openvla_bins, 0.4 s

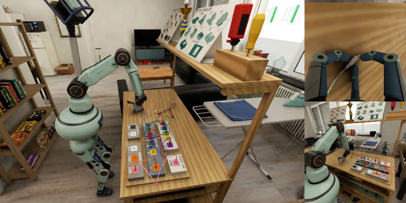R -152 78 1363, -25 42 88, 64 -61 47, 29, tips 0 -22 133, 20 11 133, -20 11 132. Base. Camera 1580, 0 -87 -50

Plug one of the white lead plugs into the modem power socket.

129 131 129 128 128 128 35 128 132 128 124 126 128 131 126 128 128 128 128
